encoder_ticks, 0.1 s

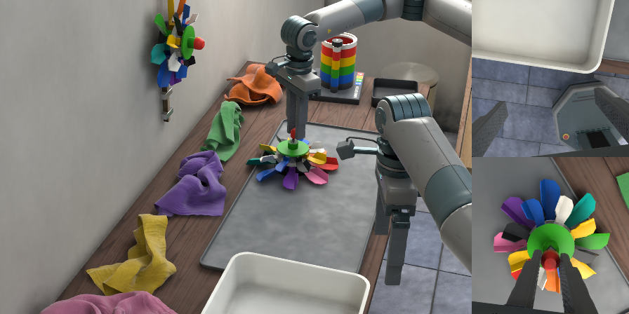R joints 103 57 -107 94 -84 84 4, 618 -416 108, -1 0 -100, 52 -86 0, 26. L joints 100 49 -80 122 -75 101 -105, 492 231 227, 0 0 -100, 0 -100 0, 128. Torso joints 621. Camera 720 1312 1048, 2 -86 -51, -100 -3 0
3217,2700,834,3119,1097,3000,2098,26,3185,2603,1136,3431,1192,3199,851,128,621

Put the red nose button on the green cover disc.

3210,2688,835,3108,1096,2996,2098,0,3185,2603,1136,3431,1192,3199,852,128,621
